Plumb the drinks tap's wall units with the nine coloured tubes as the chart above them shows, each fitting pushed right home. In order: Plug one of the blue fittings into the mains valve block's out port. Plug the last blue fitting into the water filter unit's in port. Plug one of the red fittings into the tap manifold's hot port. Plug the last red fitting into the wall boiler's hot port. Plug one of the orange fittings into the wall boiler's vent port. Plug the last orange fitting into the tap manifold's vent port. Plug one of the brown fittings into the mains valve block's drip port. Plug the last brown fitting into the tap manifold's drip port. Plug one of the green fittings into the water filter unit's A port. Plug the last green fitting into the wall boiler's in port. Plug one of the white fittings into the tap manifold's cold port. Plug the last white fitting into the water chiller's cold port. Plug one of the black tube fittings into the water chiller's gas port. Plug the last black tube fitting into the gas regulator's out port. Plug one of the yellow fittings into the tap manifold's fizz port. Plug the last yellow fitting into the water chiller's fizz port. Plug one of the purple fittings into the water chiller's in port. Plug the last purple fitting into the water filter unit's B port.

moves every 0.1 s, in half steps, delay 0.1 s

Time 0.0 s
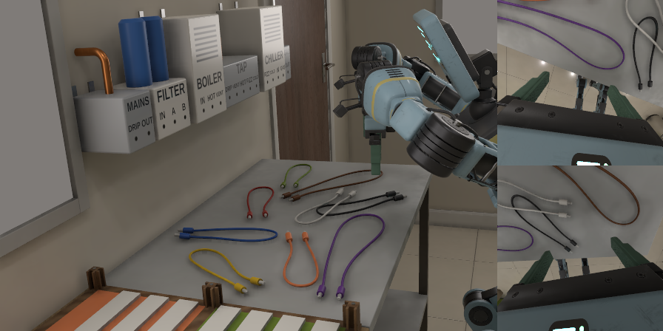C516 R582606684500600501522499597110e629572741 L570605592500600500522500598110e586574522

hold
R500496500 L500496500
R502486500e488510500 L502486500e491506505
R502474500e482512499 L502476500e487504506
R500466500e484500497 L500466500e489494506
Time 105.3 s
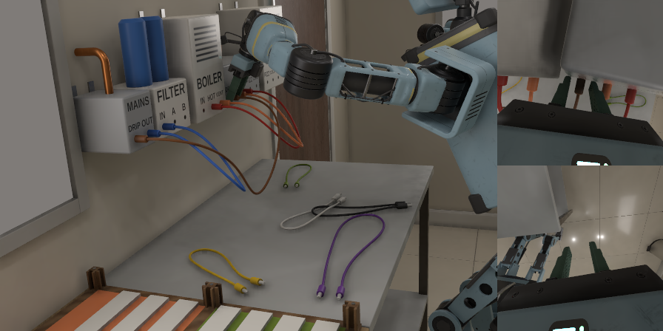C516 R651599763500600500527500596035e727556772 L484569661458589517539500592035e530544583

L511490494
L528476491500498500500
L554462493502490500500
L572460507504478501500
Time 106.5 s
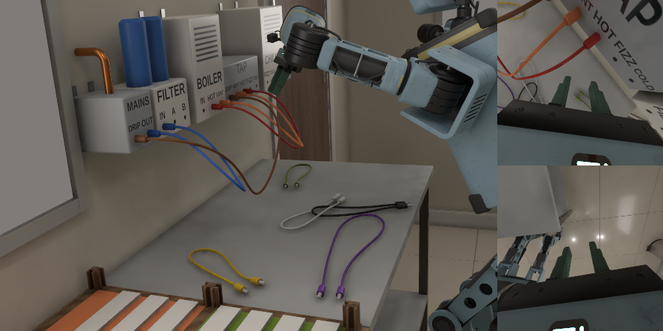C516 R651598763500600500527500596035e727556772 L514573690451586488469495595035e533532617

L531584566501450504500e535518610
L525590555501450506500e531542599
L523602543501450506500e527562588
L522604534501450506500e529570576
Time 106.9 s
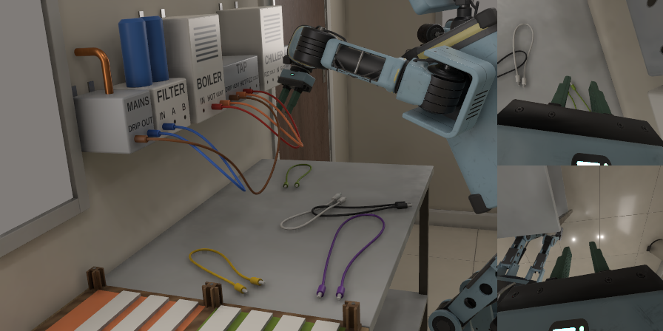C516 R651598763500600500527500596035e727556772 L520592704456584470435493576035e541536642

L522608524501448504500e531574568
L524610514499448504500
L526610505499450506500
L527612499497452506500
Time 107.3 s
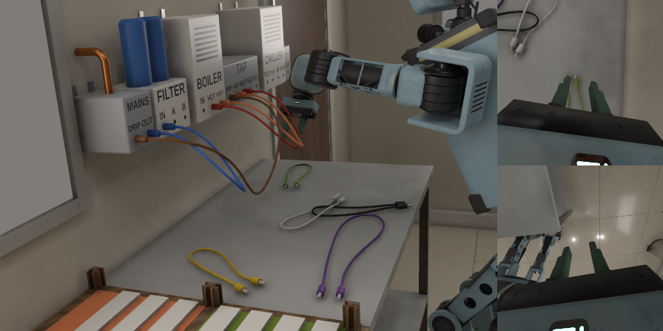C516 R651598763500600500527500596035e727556772 L526619708470582452409490540035e550558660

L523600498497458504500
L519588497498466502500
L511564498500480502500
L504540499500492502500
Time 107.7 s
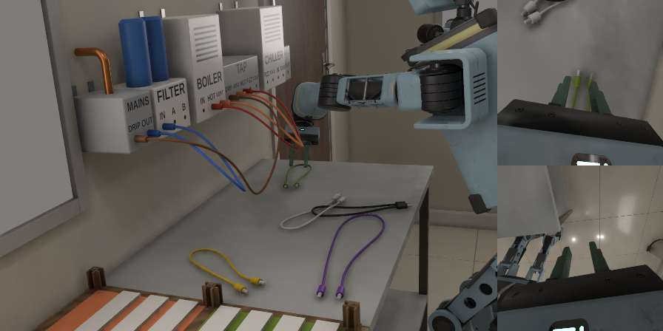C516 R651599763500600500527500596035e727556772 L530637708482581444402489516035e557571666

L500516500
L500506500500500500500
hold
hold
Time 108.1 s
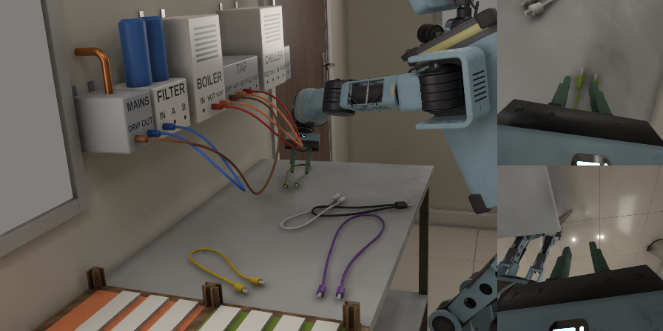C516 R651599763500600500527500596035e727556772 L530641708482581443402488514035e560575668

L495504495500498500487
L491510492498496502500
L491518492496496501500
L493524493496498499500
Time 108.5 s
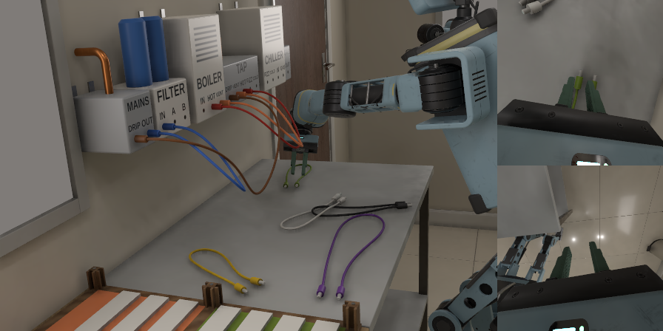C516 R651599763500600500527500596035e727556772 L529642707483580442402488513022e560576668

L495526495
L497524495
L498520498
L498516500
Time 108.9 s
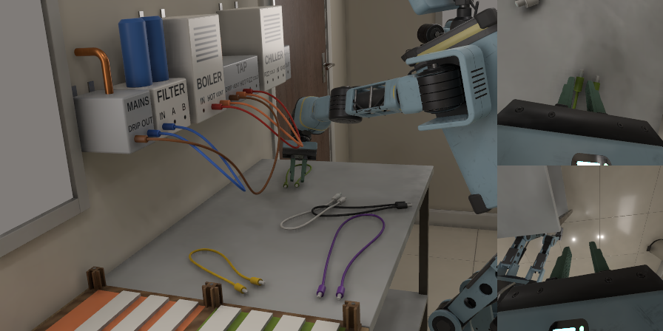C516 R651599763500600500527500596035e727556772 L528648705484579441401488512022e565582670

L500512500
L500508500
hold
hold
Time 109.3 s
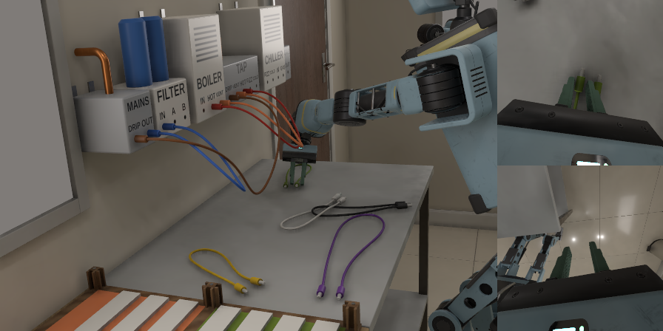C516 R651599763500600500527500596035e727556772 L528650705484579441401488512022e568584671

hold
L498500500500500500478
hold
hold
hold
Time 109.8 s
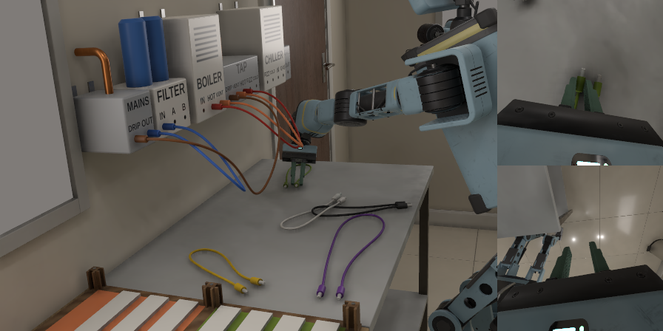C516 R651599763500600500527500596035e727556772 L527650705483579441401488512015e568584671

hold
hold
L502484502500502500500
L502464502500504500500
L502444502502510500500e442440471
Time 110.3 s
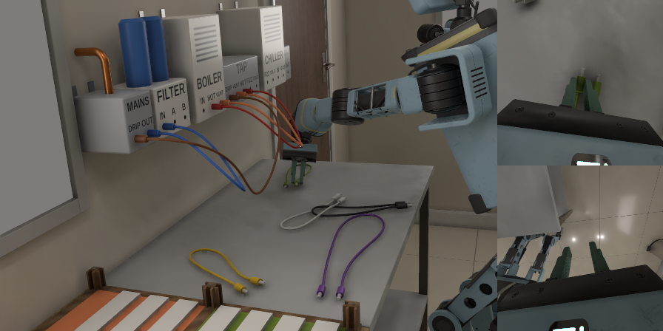C516 R651599763500600500527500596035e727556772 L528646706482579441402488514015e563580669

L504436499502516498500e442430470
L505432497500520498500
L505422495501528496500
L503406494503540494500
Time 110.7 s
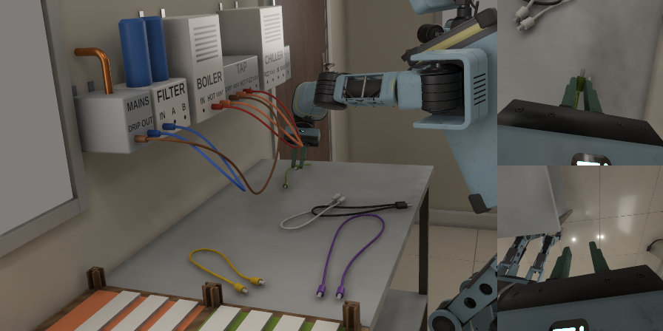C516 R651599763500600500527500596035e727556772 L529633705475580445404489527015e554569664

L505396493503548494500
L508392491503552494500e470402450
L508390487503554494500e480390450
L509390483501554494500e486402443
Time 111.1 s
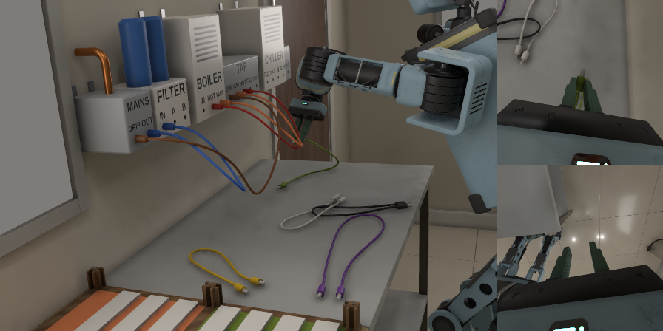C516 R651599763500600500527500596035e727556772 L530607703459583462424491564015e544544650

L508392477499552494500e486420432
L508400465499552494500e481436422
L507404450499554494500e480442407
L503412436497554493500e479452391
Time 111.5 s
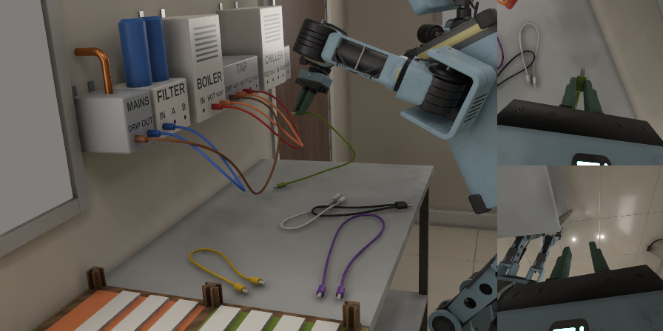C516 R651598764500600500527500596035e727556772 L532585695450585482456493590015e540528632

L501430423497554493500e477472378
L498448410497552493500e479488366
L491466401495552493500e478516358
L486478398495554493500
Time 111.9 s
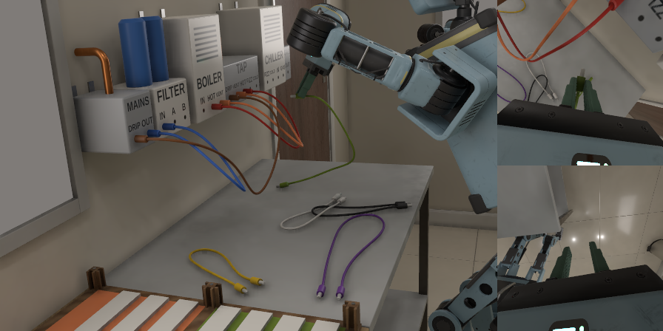C516 R651599763500600500527500596035e727556772 L532573676450587501496497600015e535525603

L476484394495552493500
L468488393495548495500
L458490391494538497500
L450490390496526497500
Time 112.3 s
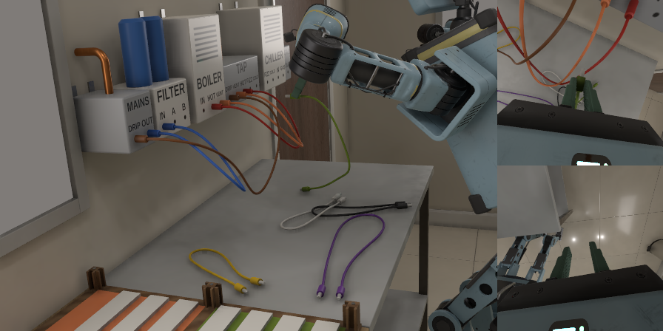C516 R651598763500600500527500596035e727556772 L525570653456589516531499595015e536538571

L445492389496516497500
L438494390
L434496391498500502500
L430498392
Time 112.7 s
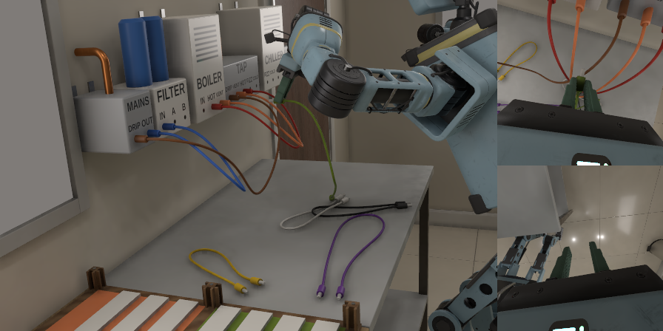C516 R651599763500600500527500596035e727556772 L514568632459589518538499592015e542549554

L427498396
L425496397
L424496399
L422498399
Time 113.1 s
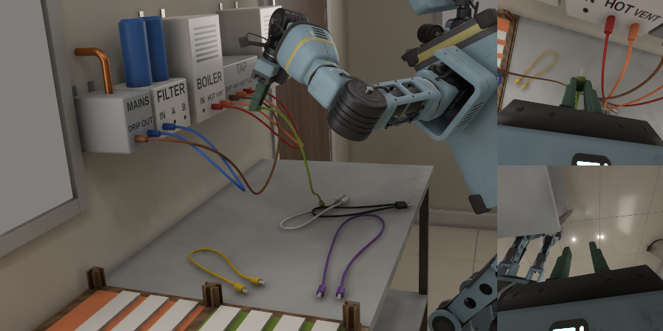C516 R651599763500600500527500596035e727556772 L495568606458589518538499592015e552560542

L420498401
L417498404
L415502430
L414504471
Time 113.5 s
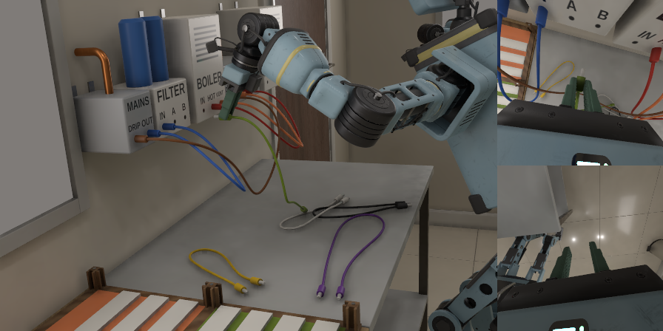C516 R651598763500600500527500596035e727556772 L477568586459589518538499592015e553561541

L427506501
L449506515
L471502513
L488500508
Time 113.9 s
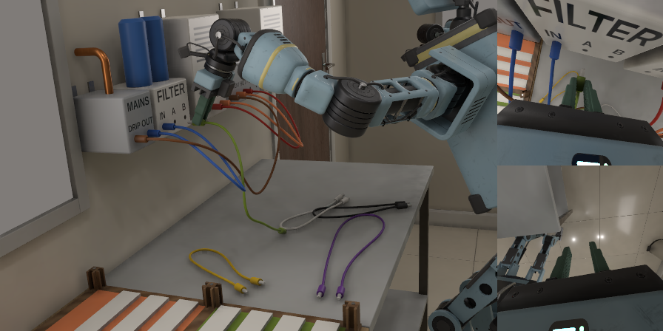C516 R651599764500600500527500596035e727556772 L466569587458589517538500593015e548557546

hold
hold
hold
hold
